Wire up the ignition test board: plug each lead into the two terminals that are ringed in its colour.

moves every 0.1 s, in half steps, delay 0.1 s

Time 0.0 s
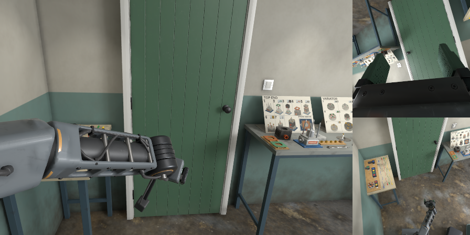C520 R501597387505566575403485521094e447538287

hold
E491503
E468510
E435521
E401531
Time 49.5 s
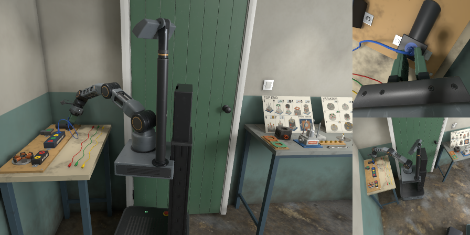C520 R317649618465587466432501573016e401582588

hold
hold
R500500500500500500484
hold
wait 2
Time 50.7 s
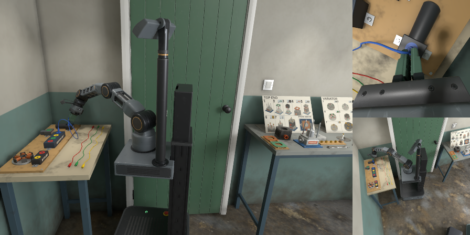C520 R317649618465587466432501573005e401582588

R498526497
R495534496
R495540496
R497542495
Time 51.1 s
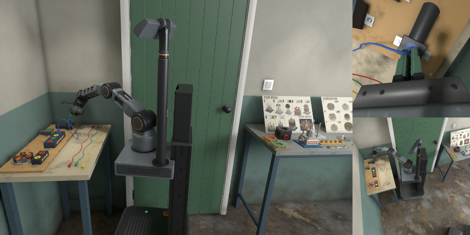C520 R317649618463586465432500573005e401582589

R495544496
hold
R498534497
R499524498
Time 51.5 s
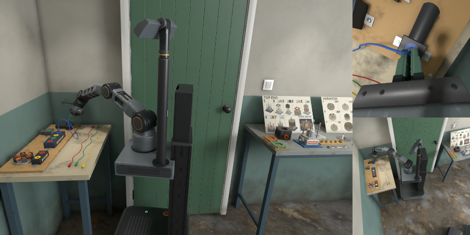C520 R317649618462586465431500573005e401583589

R499518498
R500510500
R500508500
hold
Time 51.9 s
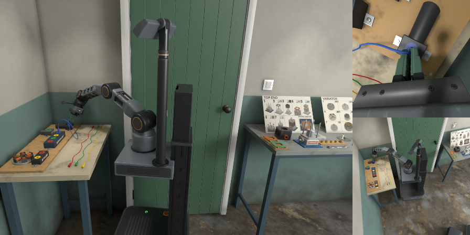C520 R317649618464587465432501573005e401582589

R499506498
hold
R500506500
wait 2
R500504500
R500500500
R500498500
hold
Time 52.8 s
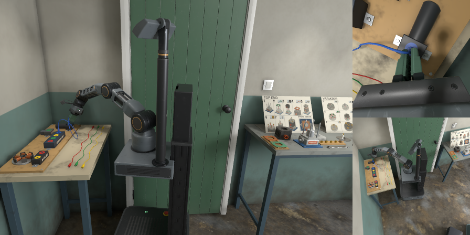C520 R317649618465587466432501573005e401582588

R500496500
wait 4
R500494500
hold
hold
R500492500499500503514
hold
hold
